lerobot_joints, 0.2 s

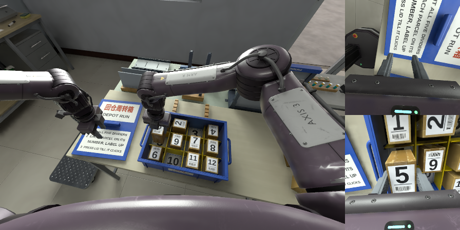R joints 94 -4 -114 77 -68 9 4, 458 66 936, 0 -1 -100, -21 -98 1, 53. L joints -53 128 27 111 -53 10 49, 433 325 963, 0 0 -100, 100 0 0, 40. Torso joints 812. Base. Head 0 54. Camera 129 3 1513, 58 0 -81, 0 -100 0
{"right_j1.pos": 94.1, "right_j2.pos": -3.6, "right_j3.pos": -113.7, "right_j4.pos": 77.2, "right_j5.pos": -67.7, "right_j6.pos": 8.9, "right_j7.pos": 3.7, "right_grip.pos": 48, "left_j1.pos": -52.9, "left_j2.pos": 128.0, "left_j3.pos": 26.9, "left_j4.pos": 110.8, "left_j5.pos": -52.7, "left_j6.pos": 9.8, "left_j7.pos": 49.5, "left_grip.pos": 36, "t1.pos": 811.7, "forward.pos": 0.0, "left.pos": 0.0, "turn_left.pos": 0.0, "pan.pos": -0.1, "tilt.pos": 54.0}

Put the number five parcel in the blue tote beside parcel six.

{"right_j1.pos": 89.2, "right_j2.pos": -5.3, "right_j3.pos": -116.8, "right_j4.pos": 73.1, "right_j5.pos": -64.2, "right_j6.pos": 6.4, "right_j7.pos": 1.9, "right_grip.pos": 44, "left_j1.pos": -52.9, "left_j2.pos": 128.0, "left_j3.pos": 26.9, "left_j4.pos": 110.8, "left_j5.pos": -52.7, "left_j6.pos": 9.7, "left_j7.pos": 49.5, "left_grip.pos": 36, "t1.pos": 811.7, "forward.pos": 0.0, "left.pos": 0.0, "turn_left.pos": 0.0, "pan.pos": 0.0, "tilt.pos": 54.0}
